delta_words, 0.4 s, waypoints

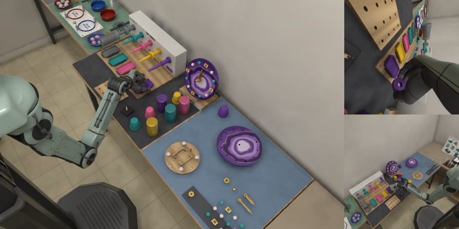R -128 1125 964, 73 65 21, -39 14 91, 38, tips 20 24 149, 31 81 150, 8 82 150, -13 52 67. Base. Camera 1210, 1 82 57, 100 -1 0

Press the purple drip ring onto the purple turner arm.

R left 14 up 16 away 22 tipnear 1 ccw 16 tipright 21 close 15t502520496i498491498m500491497r500500500 B500500500
